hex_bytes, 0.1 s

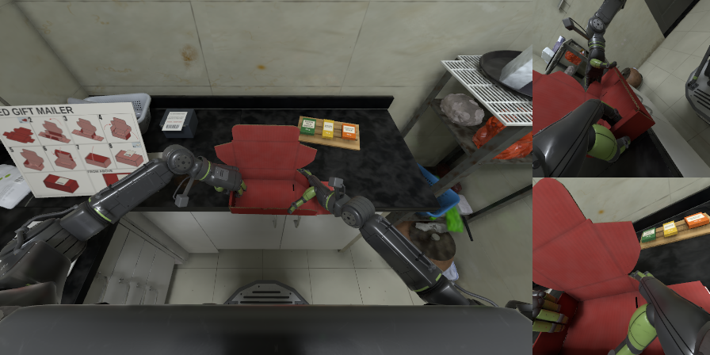R 76 567 344, -86 50 10, 19 15 97, 96, tips 14 -35 107, 21 130 107, 4 131 108, -12 131 104, -31 125 83. L -109 579 341, 4 98 17, -100 3 5, 4, tips 16 -37 123, 23 -56 124, 6 -56 123, -10 -44 57, -22 -41 52. Base. Head 0 55. Camera 1412, 0 82 57, 100 0 0

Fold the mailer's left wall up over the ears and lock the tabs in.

7FC8287A584C80281D0008087FB7F38008008008008008008008008008008008007FA80282683A8087EDFFC7F58288188057EC80C8067E780D800800800800800800800800800800800
